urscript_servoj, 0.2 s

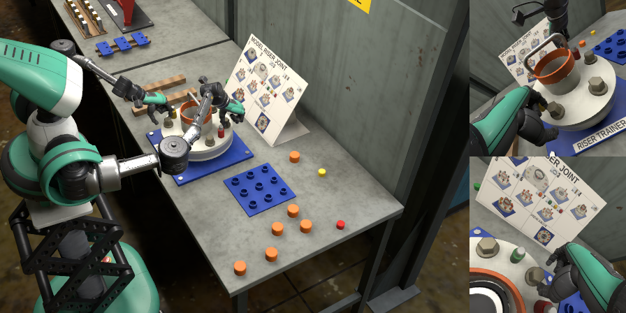R joints 91 10 -82 58 59 -70 51, 666 0 957, -8 4 -100, 100 1 -8, 24, tips 16 20 124, 15 75 125, 6 43 74, -10 40 66, -21 39 60. L joints 87 66 -86 138 42 -74 79, 443 144 961, 11 -7 -99, -99 0 -11, 25, tips 15 -19 124, 15 -74 125, 6 -43 74, -10 -40 66, -21 -39 60. Torso joints 250. Base. Camera -23 -1309 2220, 34 63 -70, 88 -48 -1
servoj([1.5966, 0.1802, -1.4335, 1.0208, 1.0274, -1.2236, 0.8902]) # right
rq_move(191) # right
set_thumb([0.016, 0.020, 0.124]) # right
set_index([0.015, 0.075, 0.125]) # right
set_middle([0.006, 0.043, 0.074]) # right
set_ring([-0.010, 0.040, 0.066]) # right
set_little([-0.021, 0.039, 0.060]) # right
servoj([1.5136, 1.1531, -1.4945, 2.4107, 0.7375, -1.2994, 1.3850]) # left
rq_move(190) # left
set_thumb([0.015, -0.019, 0.124]) # left
set_index([0.015, -0.074, 0.125]) # left
set_middle([0.006, -0.043, 0.074]) # left
set_ring([-0.010, -0.040, 0.066]) # left
set_little([-0.021, -0.039, 0.060]) # left
set_torso([0.250])
set_base([0.000, 0.000, 0.0000])

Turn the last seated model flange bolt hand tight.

servoj([1.5979, 0.1223, -1.4246, 0.9333, 1.0302, -1.2118, 0.8598]) # right
rq_move(190) # right
set_thumb([0.015, 0.020, 0.124]) # right
set_index([0.015, 0.074, 0.125]) # right
set_middle([0.006, 0.044, 0.074]) # right
set_ring([-0.010, 0.041, 0.066]) # right
servoj([1.5073, 1.1166, -1.4939, 2.4236, 0.7226, -1.3384, 1.4172]) # left
set_middle([0.006, -0.044, 0.074]) # left
set_ring([-0.010, -0.040, 0.065]) # left
set_base([0.000, 0.000, -0.0003])
